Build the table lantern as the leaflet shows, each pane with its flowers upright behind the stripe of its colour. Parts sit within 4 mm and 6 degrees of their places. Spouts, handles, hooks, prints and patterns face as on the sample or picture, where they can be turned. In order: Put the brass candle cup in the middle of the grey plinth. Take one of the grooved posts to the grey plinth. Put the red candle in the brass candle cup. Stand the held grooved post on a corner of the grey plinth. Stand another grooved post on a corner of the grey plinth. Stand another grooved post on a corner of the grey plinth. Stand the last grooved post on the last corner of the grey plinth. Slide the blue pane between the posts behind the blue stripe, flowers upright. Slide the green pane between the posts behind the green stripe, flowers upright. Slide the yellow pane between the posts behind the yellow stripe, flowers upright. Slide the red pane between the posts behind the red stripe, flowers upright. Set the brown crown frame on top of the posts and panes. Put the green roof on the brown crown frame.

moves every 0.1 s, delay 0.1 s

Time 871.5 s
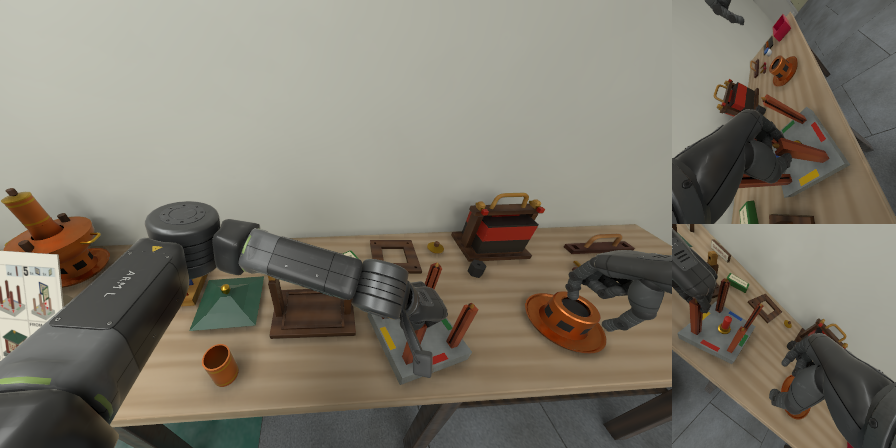C537 R601591312501600500477500597026t515519624i515575625m506543574r490540566l479539559e636559218 L539624322497598518405503470002t513461621i515433626m507455562r490457556l478458551e440567326

L499499499
hold
hold
Lt505472486i508539482
Lt501490497i502514497
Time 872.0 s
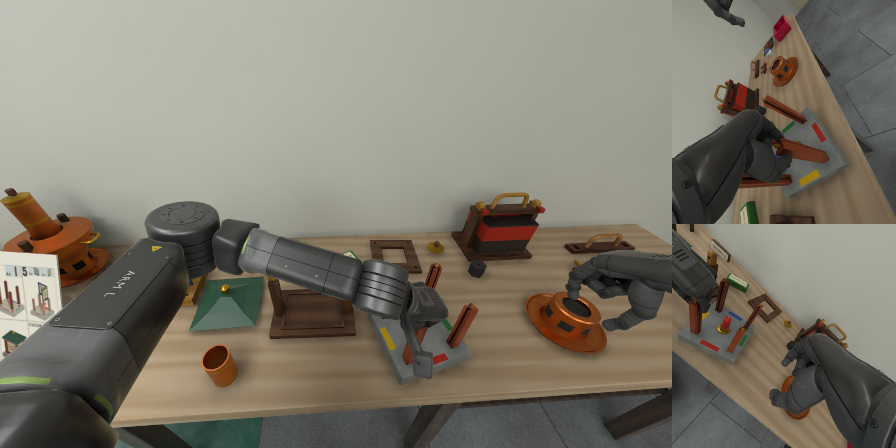C537 R601591311501600499477501597026t515519624i515575625m506543574r490540566l479539559e635559218 L539623321498598518405503470002t514461621i515433626m507455562r490457556l478458551e440567325

Lt500501500i500499500
Li500498500
Lt500501499i500498499
Lt500501500i500498500
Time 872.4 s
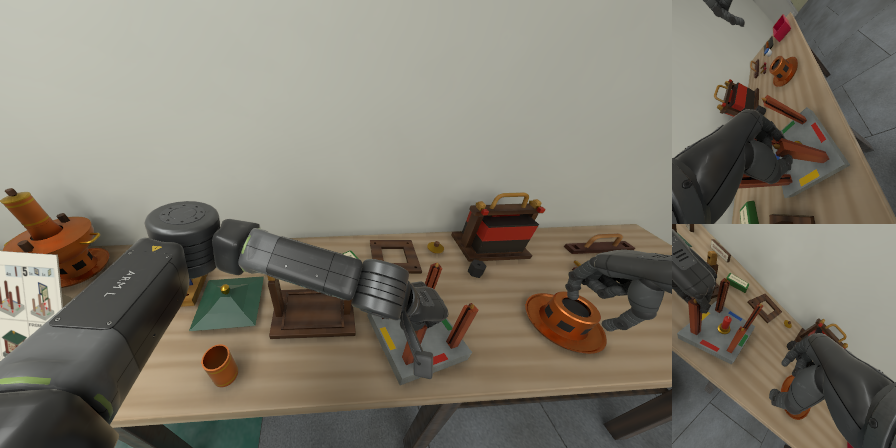C537 R601591311501600500477501597026t515519624i515575625m506543574r490540566l479539559e635559218 L539623321497598518405503470006t513464622i515432626m507455562r490457556l478458551e440567325

Lt501507501i500495500m500500502r500501501l500501501
Lt502516502i501491500m500501506r500501502
Li500495500m500502507r500502506l501502505
Li500499500m499501507r500501504l501501504
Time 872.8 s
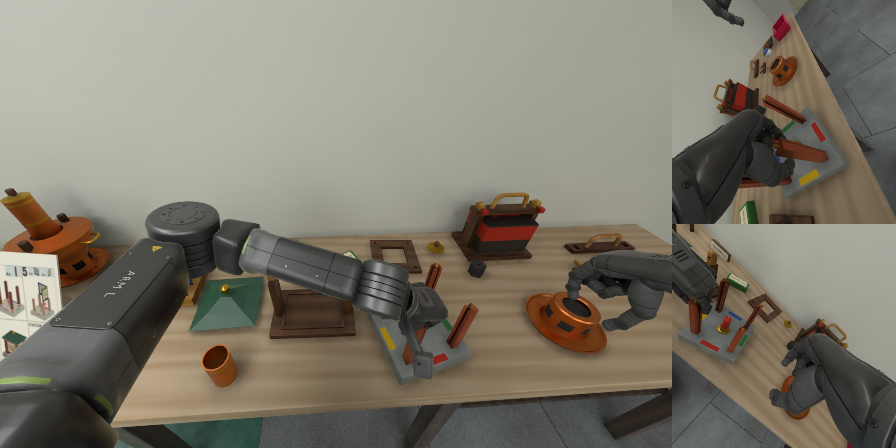C537 R601591311500600499477501597026t515519624i515575625m506543574r490540566l479539559e635559218 L539624321497598518405503470015t514470623i515426626m507456565r490458557l478459551e440567325

L499498500t500503501i500502500m499500503
L500494500t500501501m500500503r500502503l500500502
L501487500m500500504r500502503
L501478500r500501503l500500502
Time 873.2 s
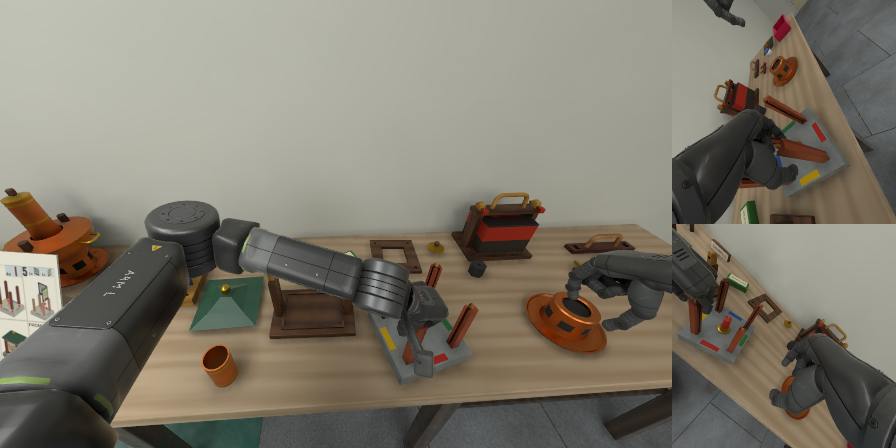C537 R601591311501600499477501597026t515519624i515575625m506543574r490540566l479539559e635559218 L539622322497598518405503470024t515480624i515425626m506457571r490460562l478460556e440566325

L500471500r500500502
L499468500l500500502
L498469500r500499501
L499467500r500499501e501478500
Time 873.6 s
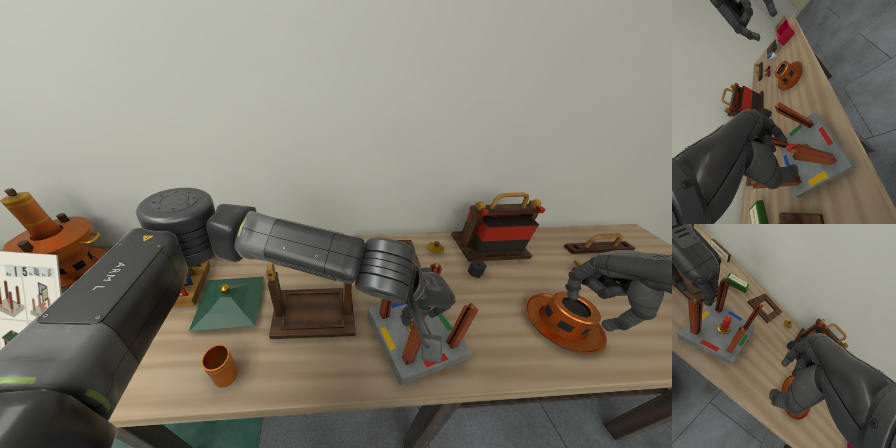C537 R601591311500600499477501597026t515519624i515575625m506543574r490540566l479539559e635559218 L540612322497598518405503470024t515480624i515425626m506457574r490461565l478460558e440561326

L499467500l501500501e502476499
Re500499499 L499477499
L499489499
hold
